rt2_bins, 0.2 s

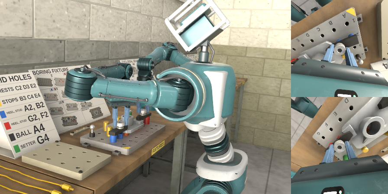R 301 -53 104, -1 0 -100, 51 86 0, 35. L 303 146 90, 0 0 -100, 61 79 0, 35. Base. Camera -266 1133 431, 42 -89 -20, -90 -44 6

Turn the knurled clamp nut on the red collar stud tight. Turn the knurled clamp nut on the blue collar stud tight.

0 128 128 128 127 127 91 150 129 128 128 129 129 91 151 128 128 128
